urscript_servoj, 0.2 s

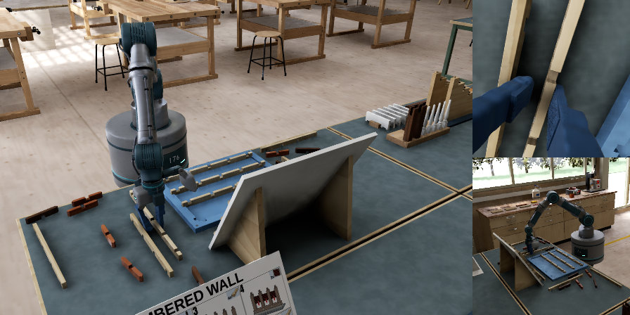R joints 44 47 98 2 36 -23, 445 -399 4, 1 2 -100, 39 92 2, 24. Torso joints 170. Base. Camera 1267 -1145 825, -50 72 -47, 82 57 0
servoj([0.7738, 0.8120, 1.7025, 0.0310, 0.6272, -0.4014])
rq_move(187)
set_torso([0.170])
set_base([0.000, 0.000, 0.0000])

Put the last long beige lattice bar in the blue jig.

servoj([0.7752, 0.8145, 1.6987, 0.0310, 0.6304, -0.4115])
rq_move(255)
